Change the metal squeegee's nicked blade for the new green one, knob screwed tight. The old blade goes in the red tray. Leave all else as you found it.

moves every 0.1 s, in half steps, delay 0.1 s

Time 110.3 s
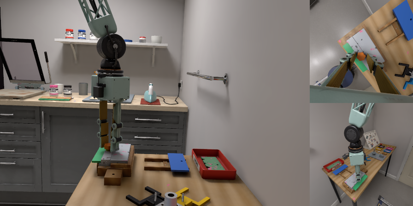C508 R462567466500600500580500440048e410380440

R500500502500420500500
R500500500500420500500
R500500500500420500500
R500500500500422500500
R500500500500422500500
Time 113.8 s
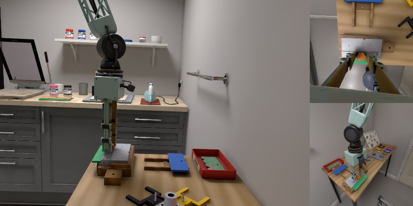C508 R462567466500600500501500400048e409380440

R500500500500466500500
hold
R500500500500516500500
R500500500500540500500
R500500500502562500500
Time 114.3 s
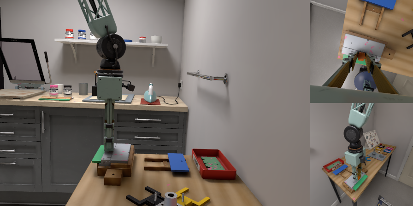C508 R462567466500600500513500401035e409380440

R500500500500576500500
R500500500500580500500
R500500500500580500500
R500500498500582500500
R500500498500582498500
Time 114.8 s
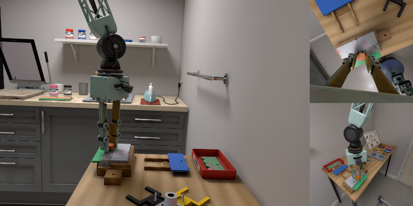C508 R461568466500600500444499417034e409380441

R500500498502580498500
R500500500500580500500
R502500498500580500500
R502500498500580498500
R500500498500582498500
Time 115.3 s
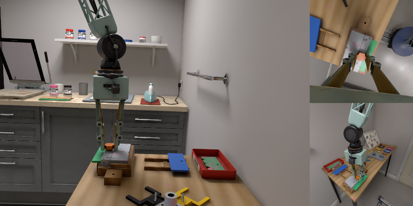C508 R462568467500600500402500480034e409380440

R500500498500582500500
R500500498500580500500
R500500498500580498500
R500500498500580498500
R500500498500580500500
